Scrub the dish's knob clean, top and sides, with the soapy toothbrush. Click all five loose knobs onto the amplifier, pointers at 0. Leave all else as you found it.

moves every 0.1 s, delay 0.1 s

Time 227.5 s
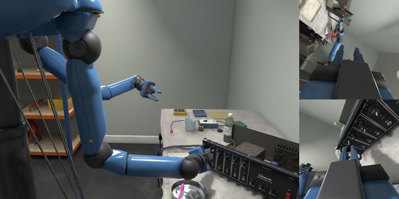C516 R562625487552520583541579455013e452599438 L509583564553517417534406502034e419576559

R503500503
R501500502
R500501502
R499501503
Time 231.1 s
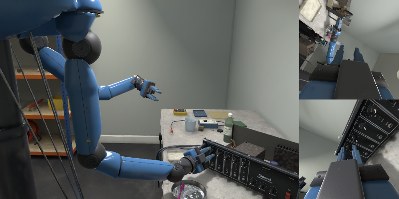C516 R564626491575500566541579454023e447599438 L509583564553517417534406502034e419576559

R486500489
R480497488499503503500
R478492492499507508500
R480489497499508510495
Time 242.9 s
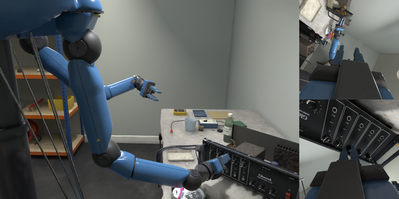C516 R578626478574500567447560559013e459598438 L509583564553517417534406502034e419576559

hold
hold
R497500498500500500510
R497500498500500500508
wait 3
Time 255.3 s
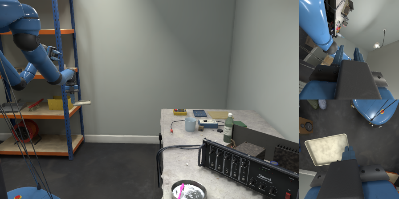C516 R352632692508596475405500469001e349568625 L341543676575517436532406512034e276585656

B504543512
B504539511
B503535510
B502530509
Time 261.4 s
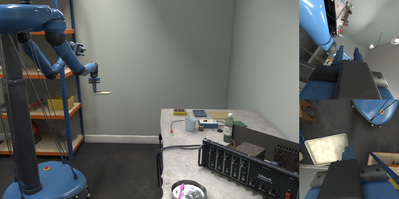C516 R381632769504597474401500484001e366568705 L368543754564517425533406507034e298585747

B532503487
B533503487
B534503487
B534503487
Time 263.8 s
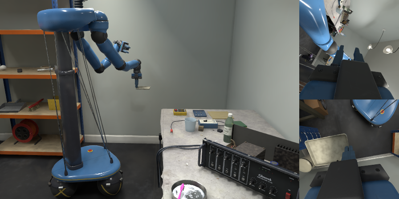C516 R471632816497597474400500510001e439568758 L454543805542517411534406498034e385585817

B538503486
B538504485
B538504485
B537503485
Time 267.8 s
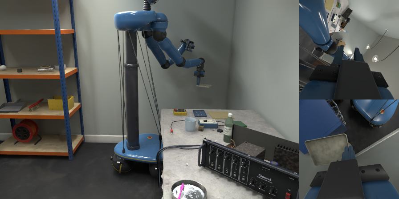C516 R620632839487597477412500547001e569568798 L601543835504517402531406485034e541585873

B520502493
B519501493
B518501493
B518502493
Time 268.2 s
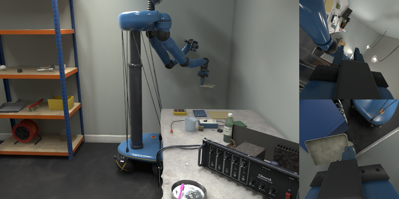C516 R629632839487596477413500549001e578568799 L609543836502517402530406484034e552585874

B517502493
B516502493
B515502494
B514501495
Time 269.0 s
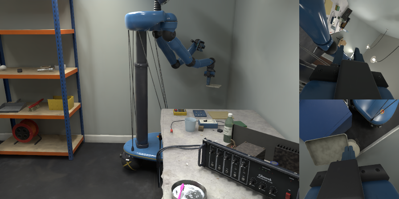C516 R644632837486597478415500553001e591568800 L625543835498517402530406483034e568585876

B510501496
B509501497
B508501497
B507501497
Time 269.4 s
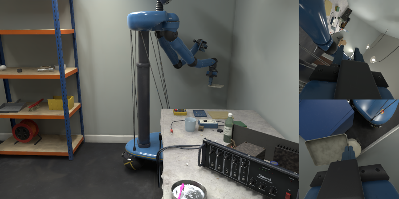C516 R649632837486597478416500554001e595568800 L630543835497517402529406483034e573585876

B506501497
B506501498
B505500498
B504500498
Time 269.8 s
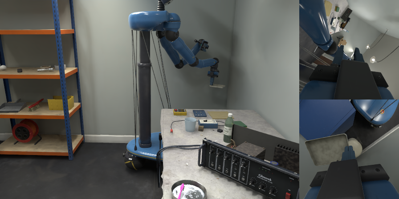C516 R652632837486597478416500555001e598568800 L632543834496517402529406482034e576585877

B503500499
hold
B501500499
hold
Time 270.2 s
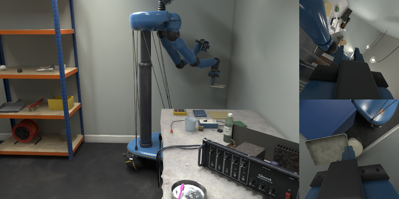C516 R654632836486597478416500555001e599568800 L634543834496517402529406482034e578585877

hold
hold
R501501487
R501503473
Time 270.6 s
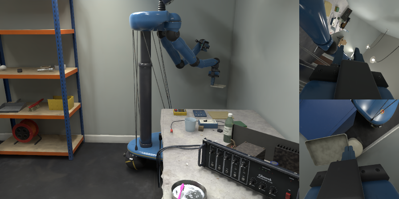C516 R654632836486597478416500555001e599568800 L634543834496517402529406482034e578585877

R501505460500499500500
R502505451500498500500
R503506446500497500500
R503506447500496500500
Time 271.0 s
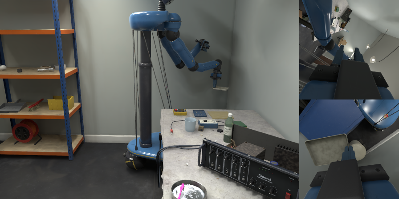C516 R655634817486597478415500553001e596577789 L634543834496517402529406482034e578585877

R503505447499495500500
R503504447499495500500
R502503447500495500500
R502503447500494500500
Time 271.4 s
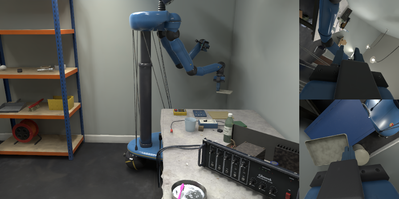C516 R657636793488597478412500547001e591585777 L634543834496517402529406482034e578585877

R503502447499494500500
R503501447499494500500
R502501447499494500500
R502500447500494500500
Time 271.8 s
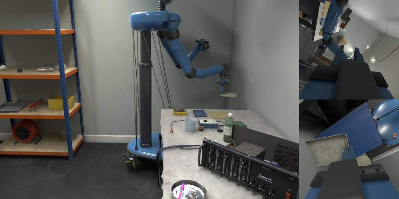C516 R659637769490597476408500538001e587589768 L634543834496517402529406482034e578585877

R501498447500495500500
R501496447499495500500
R501495447499494500500
R501495448500494500500
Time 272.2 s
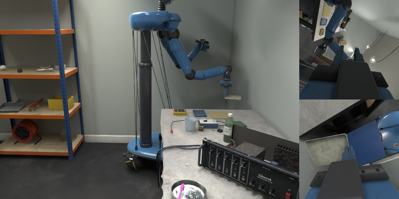C516 R660636746492597476405499530001e585590759 L634543834496517402529406482034e578585877

R501493448500494499500
R501491448499494499500
R501490448499495500500
R500489448499495500500
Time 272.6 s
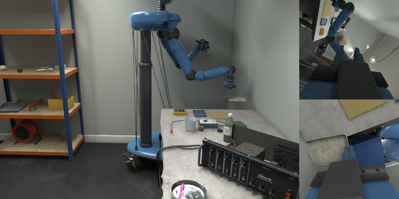C516 R660633722494597475402500521001e585590752 L634543834496517402529406482034e578585877

R500487448499494500500
R500487449500494500500
R500485449500495500500
R499484450499495500500
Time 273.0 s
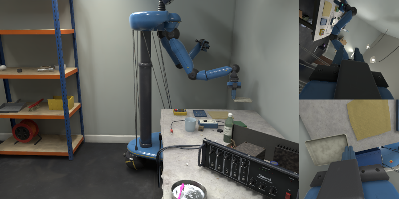C516 R661629702496597475401500514001e589587743 L634543834496517402529406482034e578585877

R500482450499494500500
R500481450500494500500
R499480451500495500500
R499479452500496500500
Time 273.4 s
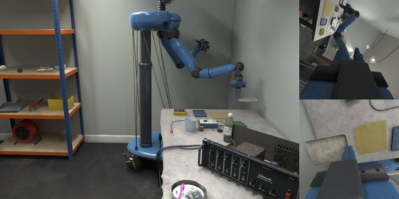C516 R661621679498597475400500505001e593581732 L634543834496517402529406482034e578585877

R499477452500497499500
R499477453499497499500
R499478457499498500500
R499480462
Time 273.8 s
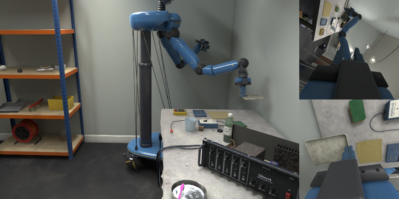C516 R661611656500597474400500499001e598572719 L634543834496517402529406482034e578585877

R499484471
R499489481
R500494491
hold
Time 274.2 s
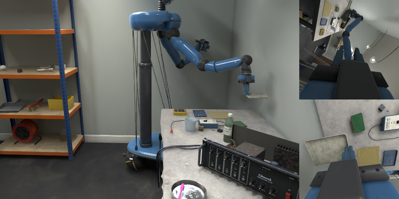C516 R661605644500597474400500499001e601563711 L634543834496517402529406482034e578585877

hold
hold
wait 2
R500500501
hold
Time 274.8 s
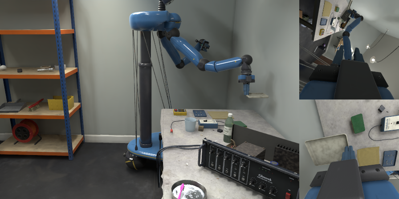C516 R661604644500597474400500499001e601563710 L634543834496517402529406482034e578585877

hold
R500499500
hold
R500501500 L500501500
R500506500e500507500 L500506500e500506500
R499513500e500514500 L499513500e500514500
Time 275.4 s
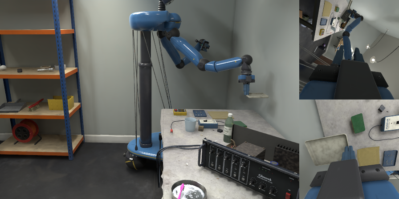C516 R661605644500597474400500499001e601563711 L634543834496517402529406482034e578585877

R499519500e499520500 L500519500e500519500
R500523500e499521500 L500524500e498521500
R500525500e499521500 L500525500e497522499
R500522500e500521500 L500522500e499521500
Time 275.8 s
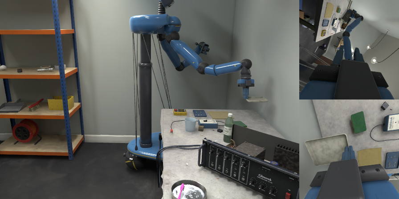C516 R661611644500597474400500499001e601570711 L634550834496517402529406482034e578593877

R500519500e500521500 L499519500e501520500
R500518500e500521500 L499519500e501520500
R500520501e500521500 L500521500e500521500
R500520500e500521500 L500520501e500520500
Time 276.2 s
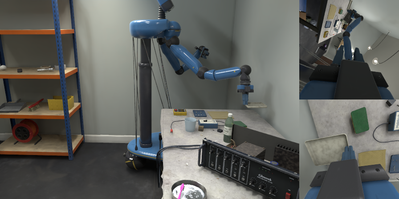C516 R661623644500597474400500499001e601579711 L634561834496517402529406482034e577603876

R500520500e500521500 L500520501e500520500
R499519500e500521500 L500520500e500520500
R499519500e500521500 L499519500e500520500
R500519500e500520500 L499519500e501520500
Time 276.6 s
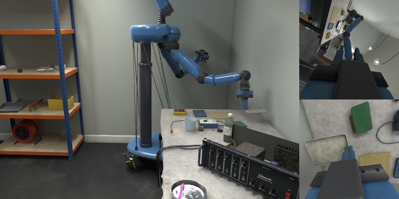C516 R661631644500597474400500499001e601589711 L634570834496517402529406482034e577612876

R500516500e500520499 L500516500e502519500
R500510500e500516499 L500510500e504515501
R500503500
hold
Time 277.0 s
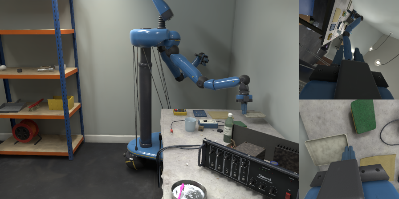C516 R661639644500597474400500499001e601597710 L634578834496517402529406482034e578620877

L499500500
hold
hold
R504508502500499500500
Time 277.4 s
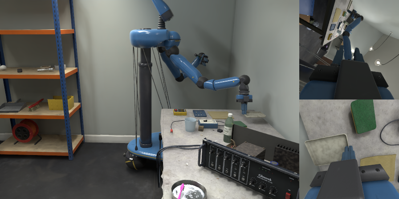C516 R661639644500597474400500499001e601597710 L634578834496517402529406482034e578620877

R507515504
R508522505
R507527504
R504523502
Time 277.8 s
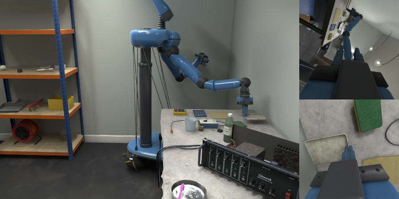C516 R663643645500597474400500499001e602597711 L634578834496517402529406482034e578620877

R502514501
R500507500
R499504500500500499515
R500502500
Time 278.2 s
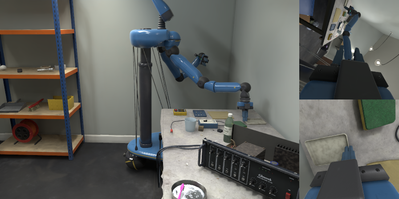C516 R665653646500597474400500498001e602597712 L634578834496517402529406482034e578620877

R500501500500500500500
hold
R500498500
R500489500
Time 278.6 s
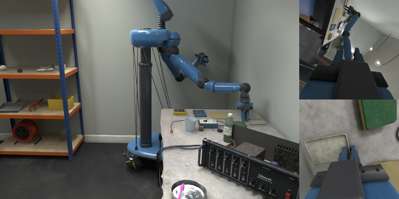C516 R665653646500597474400500498016e602597712 L634578834496517402529406482034e578620877

R499478501
R499466502
R500459503
R500459505
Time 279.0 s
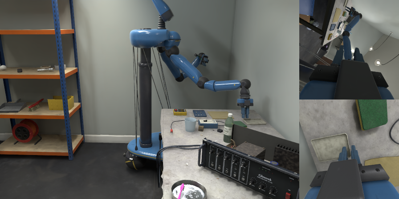C516 R664644647501597474400500498016e602597712 L634578834496517402529406482034e578620877

R500468506
R500488504
R500506502
R500509501
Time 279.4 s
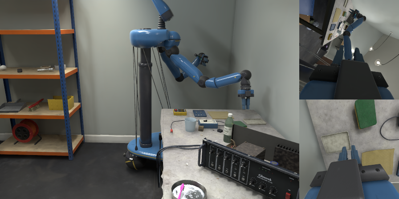C516 R665631649501597474400500498016e604596712 L634578834496517402529406482034e578620877

R500503500
hold
hold
hold
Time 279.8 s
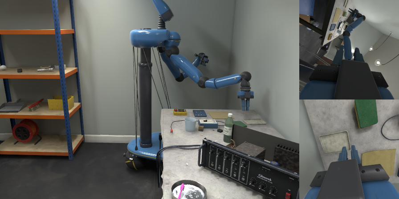C516 R665634649500597474400500498016e603596712 L634578834496517402529406482034e578620877

hold
hold
hold
hold
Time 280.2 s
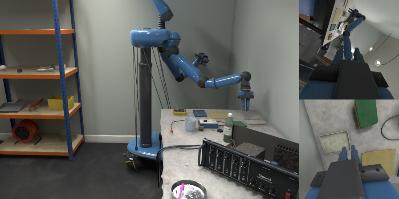C516 R665634649500597474400500498016e603596712 L634578834496517402529406482034e578620877

hold
hold
hold
hold
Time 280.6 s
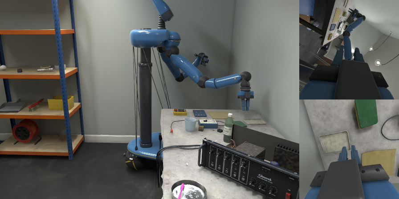C516 R665634649500597474400500498016e603596712 L634578834496517402529406482034e578620877

done
